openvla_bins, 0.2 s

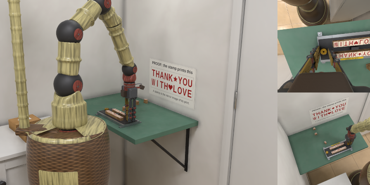R -53 139 1971, -1 96 27, -55 -23 80, 32. Camera 723, 1 -96 -28

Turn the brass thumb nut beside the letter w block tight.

128 128 128 128 128 128 35
